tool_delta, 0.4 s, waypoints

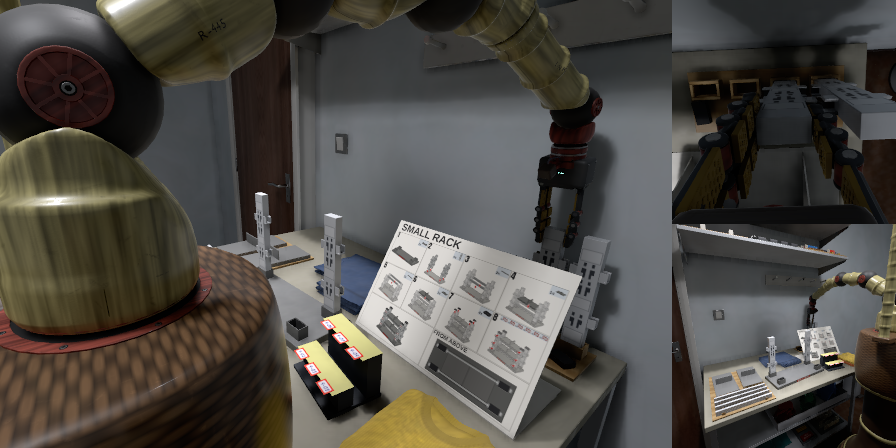R 506 241 732, 11 99 8, 59 0 -81, 41. Base. Camera 514, 0 29 96, 100 -1 0

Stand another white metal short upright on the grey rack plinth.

R502479431501501499489 B500500500
